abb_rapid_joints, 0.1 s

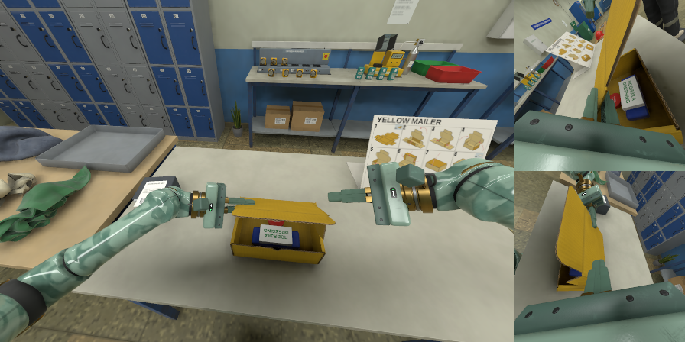R joints 57 70 -47 133 109 -53 -46, 431 -145 1020, 31 77 -56, 82 9 57, 0. L joints 31 43 -39 117 103 -45 -84, 456 54 928, 27 -92 -28, -66 4 -75, 8. Torso joints 282. Base. Head 5 43. Camera 171 7 1324, 73 7 -68, 9 -100 0
T_ROB_R: MoveAbsJ [56.8,69.9,-47.4,132.7,108.7,-52.9,-45.5], vmax, fine, tool0;
T_ROB_R: g_MoveTo 0.0;
T_ROB_L: MoveAbsJ [31.2,42.8,-38.5,116.9,103.0,-45.3,-84.1], vmax, fine, tool0;
T_ROB_L: g_MoveTo 7.9;
Set_torso [282.4];
Set_base [0.0,0.0,0.0];
Set_head [5.3,42.5];

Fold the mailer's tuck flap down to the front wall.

T_ROB_R: MoveAbsJ [75.6,57.0,-58.2,132.9,104.9,-74.4,-11.6], vmax, fine, tool0;
T_ROB_R: g_MoveTo 0.2;
T_ROB_L: MoveAbsJ [31.1,42.7,-38.5,116.6,103.1,-45.3,-84.4], vmax, fine, tool0;
T_ROB_L: g_MoveTo 5.3;
Set_base [0.0,-0.1,0.0];
